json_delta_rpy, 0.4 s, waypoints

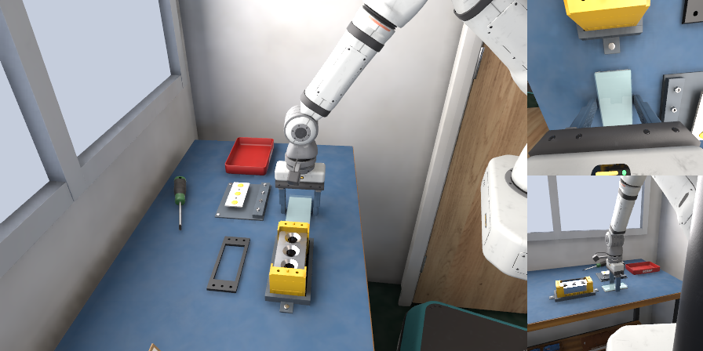R 563 169 812, 0 0 -100, 96 28 0, 68. Camera 318 852 1371, 38 -76 -54, -90 -43 -3

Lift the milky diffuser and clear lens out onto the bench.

{"arm": {"position": {"x": 0.5, "y": 0.0, "z": 4.5}, "rotation": {"roll": -0.1, "pitch": 0.2, "yaw": 0.0}, "grip": 0.63}}
